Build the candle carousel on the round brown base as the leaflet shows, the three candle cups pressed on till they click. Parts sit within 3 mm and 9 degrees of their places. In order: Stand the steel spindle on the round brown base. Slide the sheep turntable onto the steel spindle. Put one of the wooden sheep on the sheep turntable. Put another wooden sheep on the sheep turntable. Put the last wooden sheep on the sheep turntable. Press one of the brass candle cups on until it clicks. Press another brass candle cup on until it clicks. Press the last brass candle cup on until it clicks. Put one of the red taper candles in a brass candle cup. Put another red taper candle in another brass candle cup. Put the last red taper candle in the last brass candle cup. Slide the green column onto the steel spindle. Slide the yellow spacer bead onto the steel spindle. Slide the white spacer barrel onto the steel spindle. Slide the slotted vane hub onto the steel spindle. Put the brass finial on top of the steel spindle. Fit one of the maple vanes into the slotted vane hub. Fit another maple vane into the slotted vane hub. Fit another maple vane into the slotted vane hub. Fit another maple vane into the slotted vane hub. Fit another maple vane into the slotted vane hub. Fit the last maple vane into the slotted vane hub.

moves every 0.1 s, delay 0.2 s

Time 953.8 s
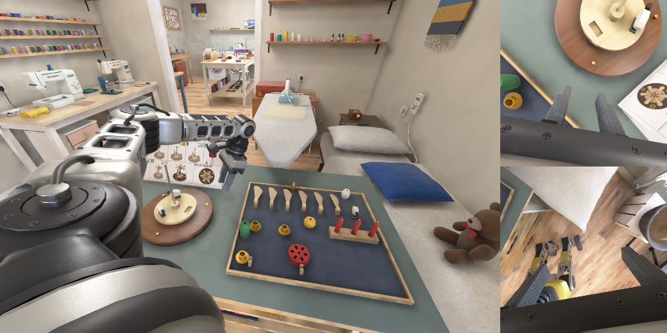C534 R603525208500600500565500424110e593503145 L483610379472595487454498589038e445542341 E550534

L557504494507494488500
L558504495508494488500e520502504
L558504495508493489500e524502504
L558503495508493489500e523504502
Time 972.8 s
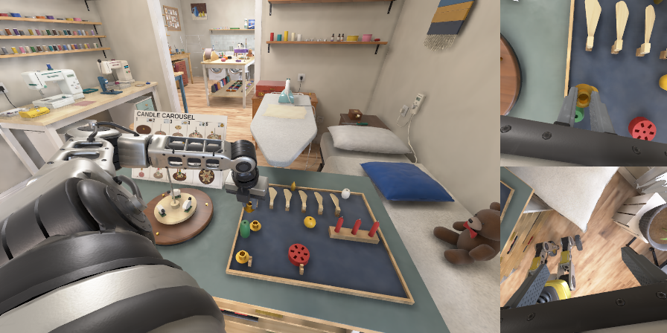C534 R603524208500600500565500424110e593503145 L494612360507597525596500473019e423540330 E550534

L454510514
L455513514
L457515513500500499500
L463513510
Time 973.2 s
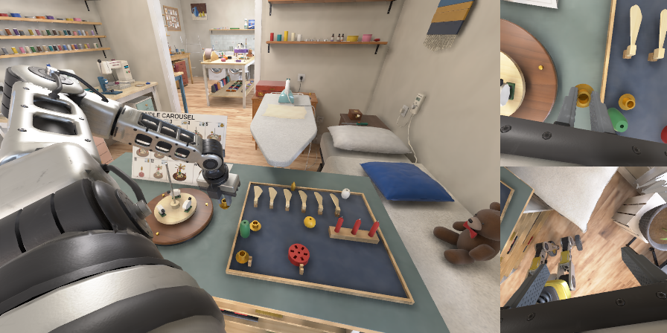C534 R603524208500600500565500424110e593503145 L475615366507597525596500473019e420519325 E550534

L472510508
L485505504
L495502501
L499500500
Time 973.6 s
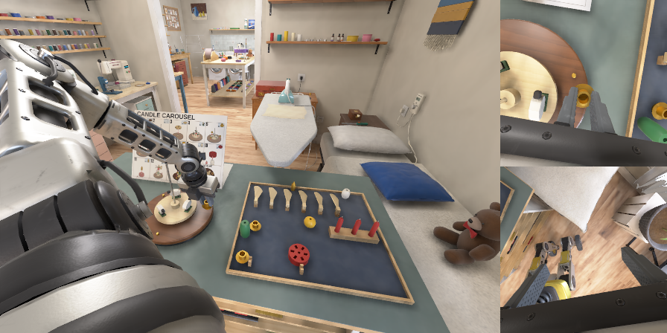C534 R603524208500600500565500424110e593503145 L462620369508597525596499473019e420515324 E550534

hold
L500500501
L499501507
L497503514
L496504517
L497504516
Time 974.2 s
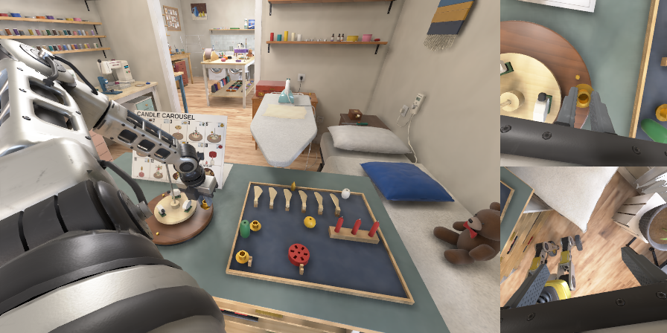C534 R603524208500600500565500424110e593503145 L462620371508597525596499473019e420516324 E550534

L498504510
L499505503
L500505500
L500506500
